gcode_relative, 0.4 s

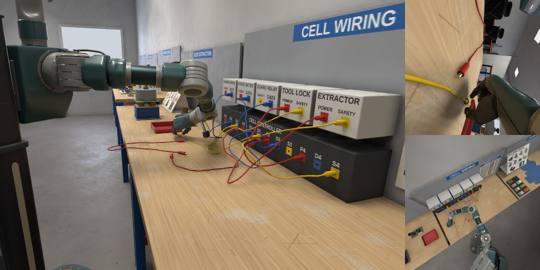R 584 -202 19, 61 50 -62, -64 77 0, 12, tips 15 28 124, 15 66 126, 6 44 74, -10 40 66, -21 39 60. Base. Camera -490 -848 339, 87 42 -25, 44 -90 1

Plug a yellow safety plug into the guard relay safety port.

G91 G1 X0.4 Y0.3 Z-9.0 A0.0 B0.0 C0.0 S12.3
